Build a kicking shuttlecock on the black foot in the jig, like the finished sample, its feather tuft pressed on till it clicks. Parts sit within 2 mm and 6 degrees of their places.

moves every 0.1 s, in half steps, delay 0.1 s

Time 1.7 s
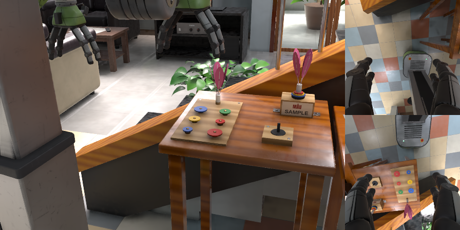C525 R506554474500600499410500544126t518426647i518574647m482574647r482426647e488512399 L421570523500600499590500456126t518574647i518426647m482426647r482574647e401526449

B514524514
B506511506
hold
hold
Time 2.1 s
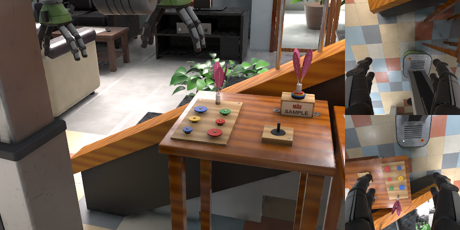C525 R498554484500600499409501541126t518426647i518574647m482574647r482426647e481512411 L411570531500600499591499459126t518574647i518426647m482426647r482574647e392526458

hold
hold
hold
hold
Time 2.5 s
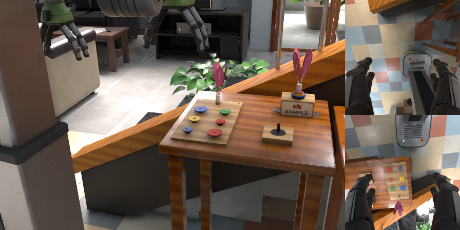C525 R500554482500600500409500541126t518426647i518574647m482574647r482426647e481512411 L413569529500600500591500459126t518574647i518426647m482426647r482574647e393526458

hold
hold
hold
R506512506t500502500i500498500m500498500r500502500
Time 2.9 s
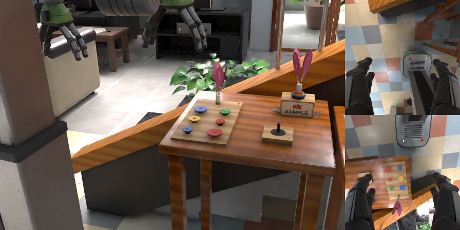C525 R499554483500600500409500541126t518426647i518574647m482574647r482426647e481512411 L412569530500600500591500459126t518574647i518426647m482426647r482574647e393526458

R511528521500502500500t500508500i500492500m500492500r500508500
R518550539t500512500i500488500m500488500r500512500
R522564550500504500500t500511500i500489500m500489500r500511500
R527574557502504499500t500508500i500489500m500489500r500511500
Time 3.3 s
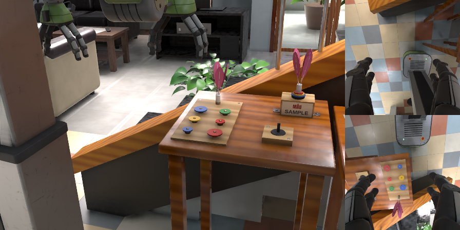C525 R502561488500600499409500542112t518436647i518564647m482564647r482436647e482515415 L412569530500600500591500459126t518574647i518426647m482426647r482574647e393526458

R529578560502504499500t500506500i500489500m500489500r500511500
R531578559503504501500t500505500i500489500m500489500r500511500
R529578557503504501500t500505500i500489500m500489500r500511500
R529578557503504498500t500507500i500489500m500489500r500511500
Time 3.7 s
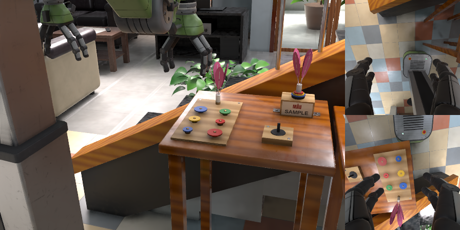C525 R508577501499600499410500545091t518444647i518551647m482551647r482449647e486523427 L412569530500600500591500459126t518574647i518426647m482426647r482574647e393526458

R529580560503504498500t500508500i500489500m500489500r500511500
R527580561504504500500t500509500i500489500m500489500r500511500
R529578560503504501500t500509500i500488500m500488500r500512500
R527572557502504499500t500509500i500488500m500488500r500512500
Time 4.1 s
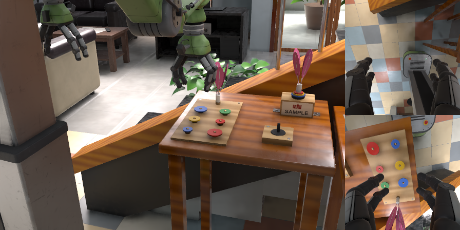C525 R513594513499600499412500547069t518453647i518539647m482539647r482461647e490527439 L412569530500600500591500459126t518574647i518426647m482426647r482574647e393526458

R525566550503504498500t500508500i500495500m500495500r500505500
R518550536t500510500i500494500m500494500r500506500
R512532523503502501500t500512500
R505516511t500509498i500484496m500484496r500516496
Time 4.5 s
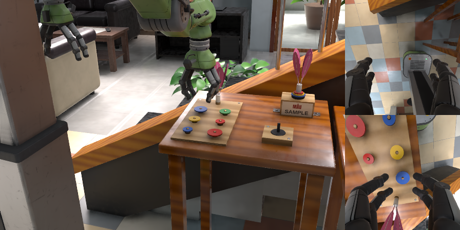C525 R518606523500600499413500549049t518465647i518530647m482530647r482470647e494527451 L412569530500600500591500459126t518574647i518426647m482426647r482574647e393526458

R502506503t500502499i500499499m500499499r500501499
Rt500505499i500495499m500495499r500505499
R499498498502500499500t500501501i500506502m500506502r500494502
Ri500504501m500504501r500496501
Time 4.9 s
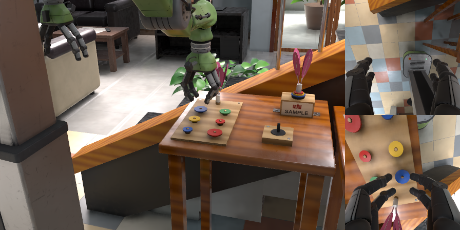C525 R519608524499600500413500549035t518472646i518523646m482523646r482477646e495527453 L412569530500600500591500459126t518574647i518426647m482426647r482574647e393526457

hold
hold
hold
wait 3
R498516497
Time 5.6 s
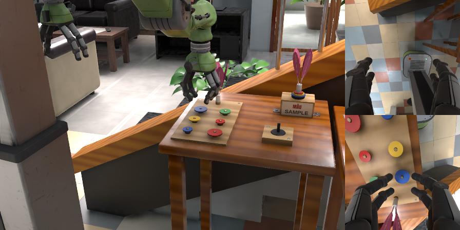C525 R519608524500600500413500549039t518472647i518527647m482527647r482473647e495527452 L412569530500600500591500459126t518574647i518426647m482426647r482574647e393526458

R498534497
R498542497
R501536497500502500500t500503500i500497500m500497500r500503500
R501522497t500505500i500495500m500495500r500505500
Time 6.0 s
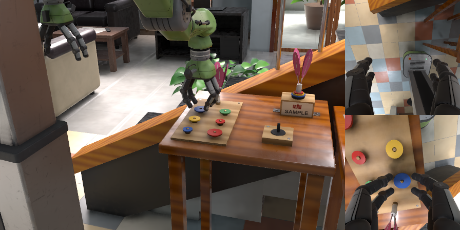C525 R518614524500600500413500549039t518472647i518527647m482527647r482473647e495528454 L412569530500600500591500459126t518574647i518426647m482426647r482574647e393526458

R501510497t500505500i500495500m500495500r500505500
Rt500505500i500495500m500495500r500505500
Rt500505500i500495500m500495500r500505500
Rt500505500i500495500m500495500r500505500
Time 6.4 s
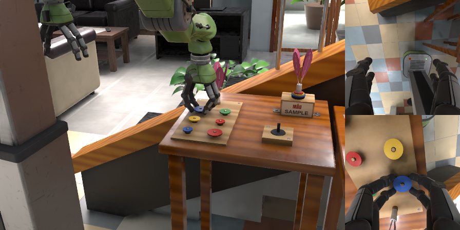C525 R518617524500600500413500550028t518478647i518522647m482522647r482478647e495528455 L412569530500600500591500459126t518574647i518426647m482426647r482574647e393526458

R499498498t500501500i500499500m500499500r500501500
R499494498t500502499i500496499m500496499r500504499
R499478498i500496498
R502460496
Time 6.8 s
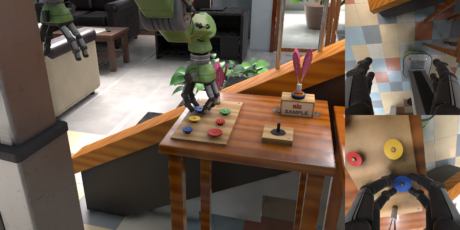C525 R518616524500600500413500550026t518479647i518521647m482521647r482479647e495528454 L412569530500600500591500459126t518574647i518426647m482426647r482574647e393526458

R520450480499500498500
R541452460
R562470441
R578488429500500500500
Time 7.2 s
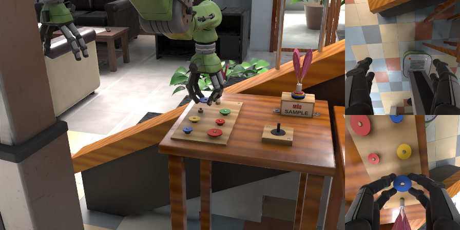C525 R524607519500600500413500550025t518480647i518521646m482521647r482479647e495528449 L412569530500600500591500459126t518574647i518426647m482426647r482574647e393526458

R584498423
R584498423
R582498424
R581498422
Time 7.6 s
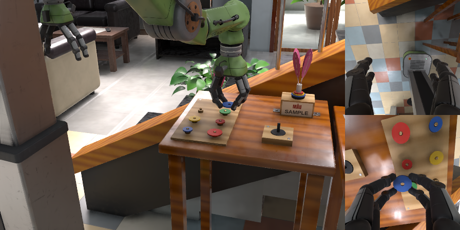C525 R541606504500600501413500550025t518480647i518521646m482521647r482479647e498530441 L412569530500600500591500459126t518574647i518426647m482426647r482574647e393526458

R582498424
R582498424
R579498426
R573498432
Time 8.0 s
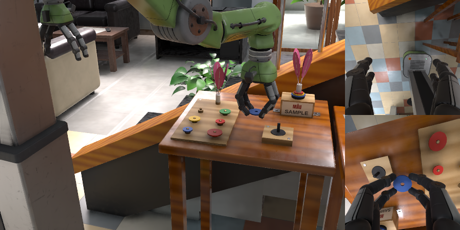C525 R556606490500600501413500550025t518480647i518521646m482521647r482479647e503530435 L412569530500600500591500459126t518574647i518426647m482426647r482574647e393526458

R555498448
R535498466
R517498482
R506498491
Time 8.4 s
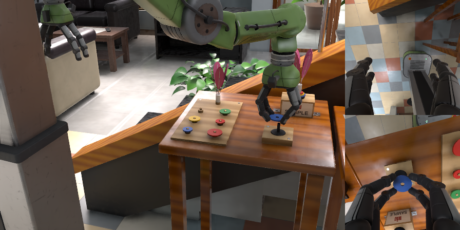C525 R568606479500600500413500550025t518480647i518521646m482521647r482479647e507529433 L412569530500600500591500459126t518574647i518426647m482426647r482574647e393526458

hold
Ri500498499r500504498
hold
hold
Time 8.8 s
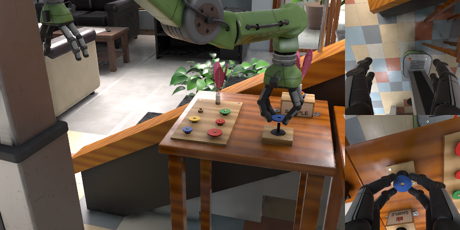C525 R569606478500600500413500550026t518480647i518521646m482521647r482479647e508529433 L412569530500600500591500459126t518574647i518426647m482426647r482574647e393526458

R500510500
R500522500
R500530500
R500530500i500497500m500497499r500502500
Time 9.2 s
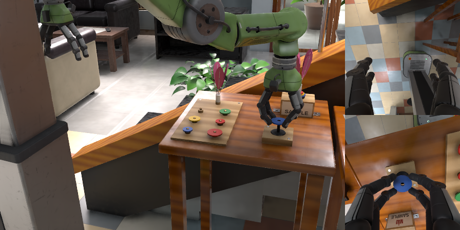C525 R569609478500600500413500550026t519480647i518522646m482521647r482479646e508530433 L412569530500600500591500459126t518574647i518426647m482426647r482574647e393526458

R497526499t500501500i500499500m500499500r500501500
R497518499t500499500i500501500m500501500r500499500
R497510499t500498500i500502500m500502500r500499500
R499504498t500498500i500502500m500502500r500498500
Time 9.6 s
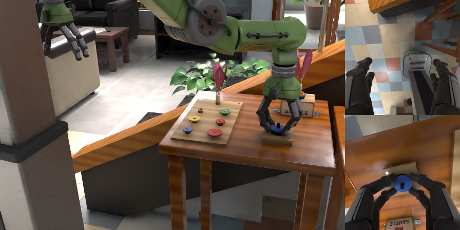C525 R569614479500600500413500550027t519479647i518522646m482522647r482478647e509530434 L412569530500600500591500459126t518574647i518426647m482426647r482574647e393526458

Rt500497500i500503500m500503500r500497500
R499500498t500494500i500505500m500506500r500495500
Ri500504500
hold
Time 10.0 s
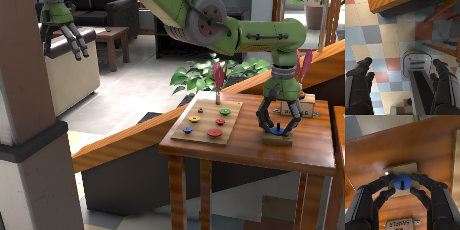C525 R569615479500600500413500550036t519474647i518526647m482526647r482475647e509531434 L412569530500600500591500459126t518574647i518426647m482426647r482574647e393526458

R499496498
R499480498r500499500
R496462500t500503500i500497500m500496500r500503500
R479450508t500503499i500497499m500496499r500503499
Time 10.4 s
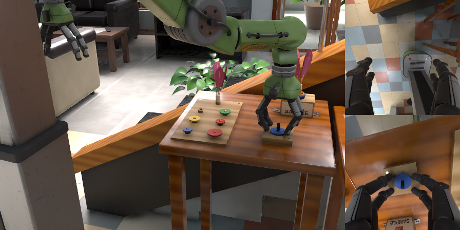C525 R569612479500600500413500550040t519472647i518528647m482528647r482473647e509530434 L412569530500600500591500459126t518574647i518426647m482426647r482574647e393526458

R455452519500502500500i500496499m500495499r500504499
R431470533i500499500m500499500r500501500
R413490542499504503500t500502500i500498500m500497499r500503500
R403502545499506503500t500501501i500499501m500499501r500501501
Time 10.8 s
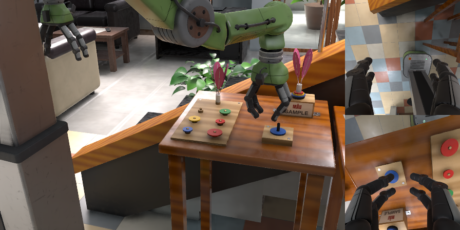C525 R559605483501600500414501551033t519475646i518525646m482524646r482476646e503530432 L412569530500600500591500459126t518574647i518426647m482426647r482574647e393526458

R403504545t500501500i500497499m500496499r500503499
R403504545500504500500t500501500i500497500
R401504546501504502500i500500501m500501500r500499500
R403504545501506502500i500501501r500499501
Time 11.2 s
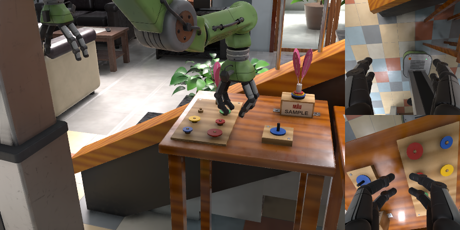C525 R539606493501600499416501554029t519477646i518522646m482521646r482478645e495532431 L412569530500600500591500459126t518574647i518426647m482426647r482574647e393526458

R403504545m500502501
R409504544501504502500
R419504540501504502500
R438502530
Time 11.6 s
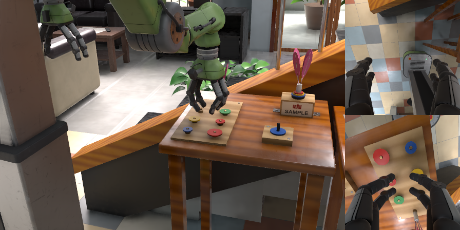C525 R520607502500600499418501557030t519477646i518523647m482523647r482477647e490533432 L412569530500600500591500459126t518574647i518426647m482426647r482574647e393526458

R458500520503502501500
R479500508
R491500501
hold
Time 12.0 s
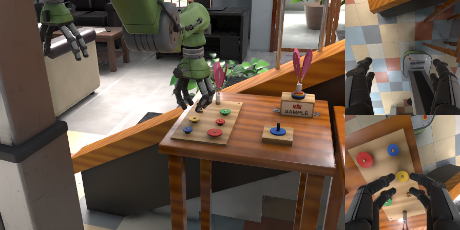C525 R512607506500600500418500558030t519477646i518523647m482523647r482477647e488534433 L412569530500600500591500459126t518574647i518426647m482426647r482574647e393526458

hold
hold
R499520498498500501500
R499540498
R501546497
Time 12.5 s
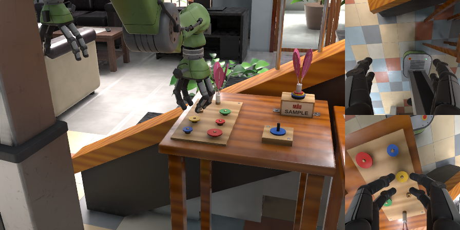C525 R512608506500600500418500558030t519477646i518523647m482523647r482477647e488534434 L412569530500600500591500459126t518574647i518426647m482426647r482574647e393526458

R501540497t500502501i500497500m500497500r500503500
R500524500t500504501i500494500m500495500r500505500
R499510498t500504500m500495500r500505500
Rt500506500i500494500m500495500r500505500
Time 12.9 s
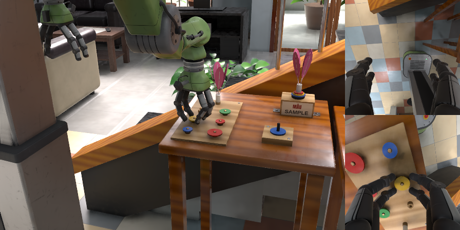C525 R512617506500600499418500558026t519479647i518521647m482521647r482479647e489535435 L412569530500600500591500459126t518574647i518426647m482426647r482574647e393526458

Rt500506500i500494500m500495500r500505500
Ri500494500m500495500r500505500
Rt500501500i500499500m500494500r500500499
R502496499t500503499i500496498m500497499r500503499
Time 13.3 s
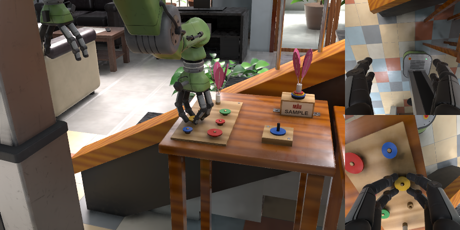C525 R512617506500600499418500558016t519484647i518516647m482516647r482484647e489535435 L412569530500600500591500459126t518574647i518426647m482426647r482574647e393526458

R501482497
R502464496m500499499
R519450488502500499500m500499499
R540450477e505484485 Le500502500
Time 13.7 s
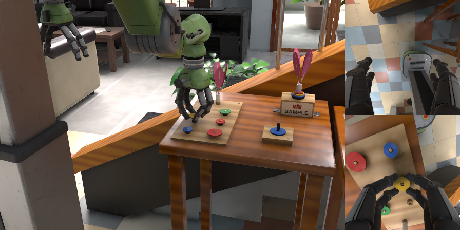C525 R512613506500600500418500558014t519485647i518515647m482515647r482483647e489535434 L412569530500600500591500459126t518574647i518426647m482426647r482574647e393526458

R566466465
R586486457
R595498451
R597498452
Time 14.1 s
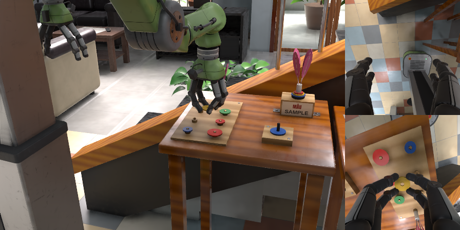C525 R525607500500600500418500558014t519485647i518515647m482515647r482484647e491533431 L412569530500600500591500459126t518574647i518426647m482426647r482574647e393526458

R596498453
R595498451
R595498451
R595496451
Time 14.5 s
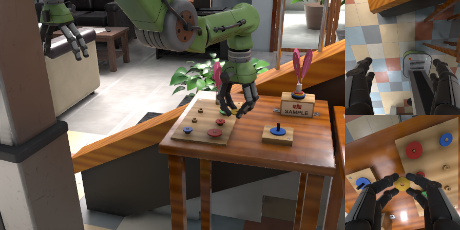C525 R544606490499600501418499558014t519485647i518515647m482515647r482484647e496532431 L412569530500600500591500459126t518574647i518426647m482426647r482574647e393526458

R590498455
R582498457
R562496467
R541496479
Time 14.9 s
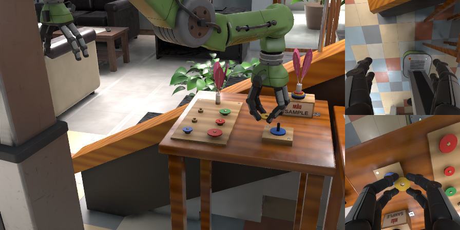C525 R563606481499600501418499558014t519485647i518515647m482515647r482484647e505530433 L412569530500600500591500459126t518574647i518426647m482426647r482574647e393526458

R519498488
hold
hold
hold
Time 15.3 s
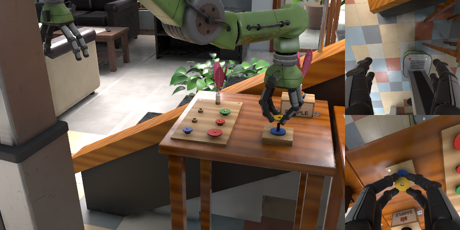C525 R569606478500600500418500558014t519485647i518515647m482515647r482484647e508529433 L412569530500600500591500459126t518574647i518426647m482426647r482574647e393526458

hold
hold
R499514498
R499530498t500501499i500498499
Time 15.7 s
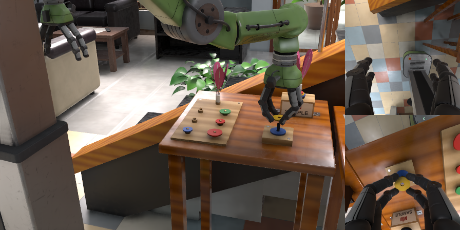C525 R569606478500600500418500558014t519485647i518515647m482515647r482484647e508529433 L412569530500600500591500459126t518574647i518426647m482426647r482574647e393526458

R497536499i500499500m500499500r500501500
R498530501t500499500i500501500m500501500r500499500
R497520499t500499500i500501500m500502500r500498500
Rt500498501i500502500m500503500r500498500
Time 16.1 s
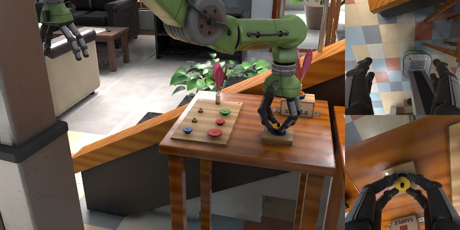C525 R569613479500600500418500558016t519484647i518516647m482516647r482483647e509530434 L412569530500600500591500459126t518574647i518426647m482426647r482574647e393526458

R499500498t500497500i500503500m500503500r500497500
Rt500494500i500506500m500506500r500494500
Rt500493500r500492500
Rt500495500r500492500
